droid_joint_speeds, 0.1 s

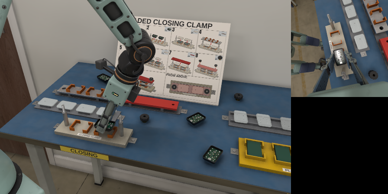R joints 9 25 -5 122 28 51 35, 384 14 57, -14 38 -91, 94 35 0, 37. Torso joints 318. Base. Camera -45 -455 549, 68 50 -54, 59 -81 0

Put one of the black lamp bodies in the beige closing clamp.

[0.01, 0.07, 0.02, 0.03, 0.04, -0.08, -0.06, 0.78, 0.000, 0.000, 0.000, 0.00]
